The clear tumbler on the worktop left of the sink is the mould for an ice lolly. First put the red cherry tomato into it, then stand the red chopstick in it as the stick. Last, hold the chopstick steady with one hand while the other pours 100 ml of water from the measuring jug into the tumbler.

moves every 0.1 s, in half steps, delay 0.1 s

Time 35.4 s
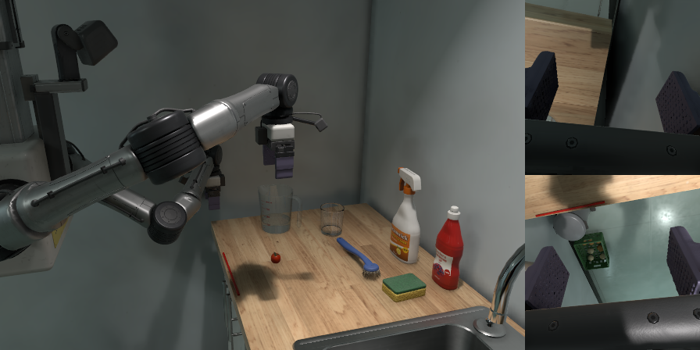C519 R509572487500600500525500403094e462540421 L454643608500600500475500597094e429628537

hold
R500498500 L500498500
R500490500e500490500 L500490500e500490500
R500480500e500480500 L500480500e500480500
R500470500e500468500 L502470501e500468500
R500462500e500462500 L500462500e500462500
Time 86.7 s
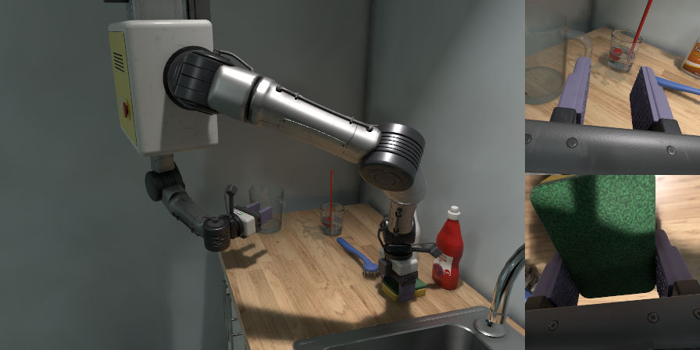C519 R587658491507600503532500405062e560552440 L501622545571493570570500429039e420612577

R500500500500500500496
hold
R500500500500500500496
hold
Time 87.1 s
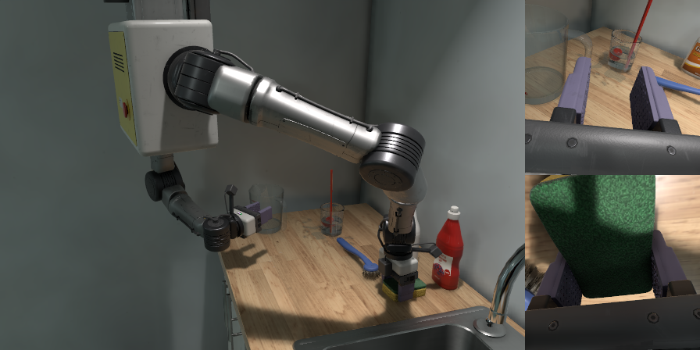C519 R587658491507600503532500405057e560552440 L501622545571493570570500429039e420612577

R500500500500500500496
hold
R500500500500500500496
hold
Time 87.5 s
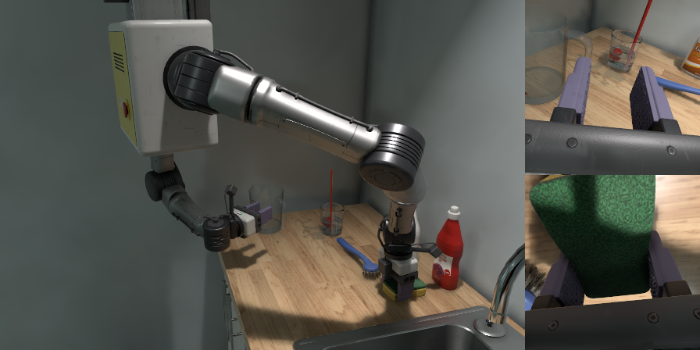C519 R587658491507600503532500405053e560552440 L501622545571493570570500429039e420612577

R500496500500500500496
R500476500
R499452498500502500496
R486434486500512500500
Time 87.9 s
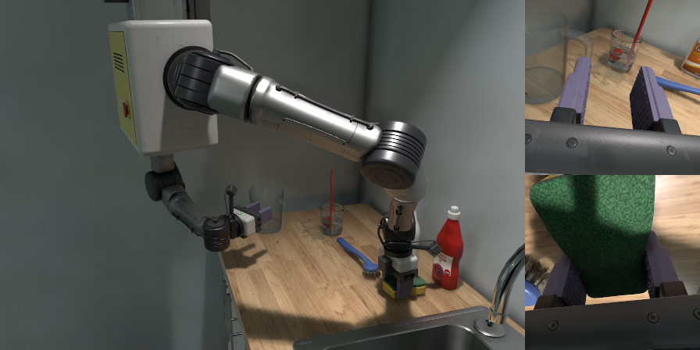C519 R587653491507600503532500405049e561548438 L501622545571493570570500429039e420612577

R467432472500520500500
R443448456500524500496e489458432
R429466447500522500500
R421480441500520500500
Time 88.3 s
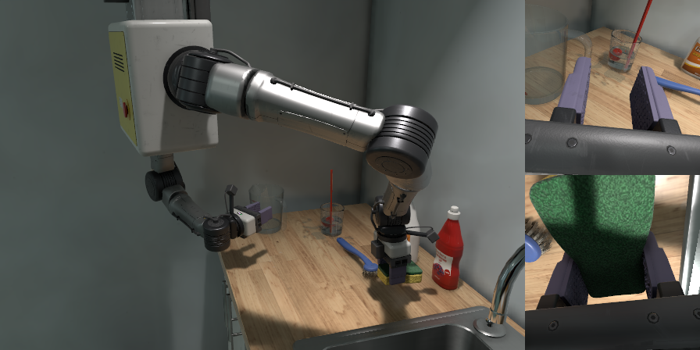C519 R579643484508600502519500402048e560541428 L501622545571493570570500429039e420612577

R420488439500518500500
R420492439498518501496
R425494442500516503500
R453496464
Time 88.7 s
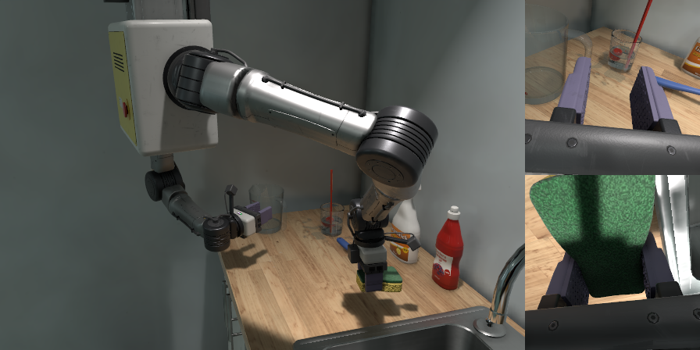C519 R562640472508600500506500400046e553539413 L501622545571493570570500429039e420612577

R483498485500502500500
R501500502500500500496
hold
R500500500
